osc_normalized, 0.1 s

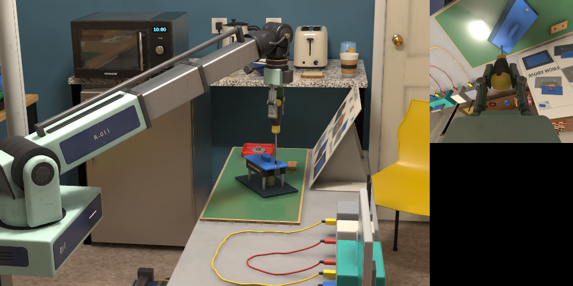R 577 577 264, -1 -1 -100, 33 95 -1, 32. Base. Camera 763 -1479 779, -17 94 -28, 98 17 -2

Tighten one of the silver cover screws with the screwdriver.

[0.000, 0.000, 0.000, 0.000, -0.001, -0.345, 1.00, 0.000, 0.000, 0.000]
